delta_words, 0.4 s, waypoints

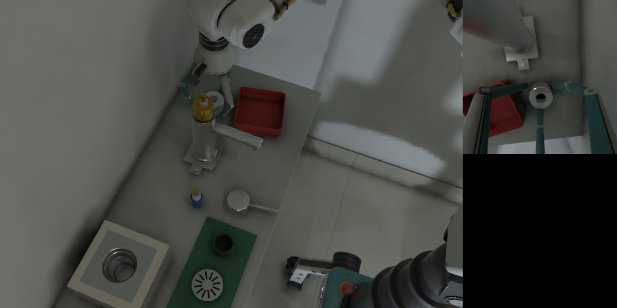R -9 819 613, 0 100 0, -51 0 86, 59, tips 0 -35 199, 31 19 199, -31 19 199. Base. Camera 840, 3 86 50, 100 -4 0

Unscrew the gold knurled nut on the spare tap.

R up 58 near 1 cw 3 open 1t500500500i499499500m501499500 B500500500
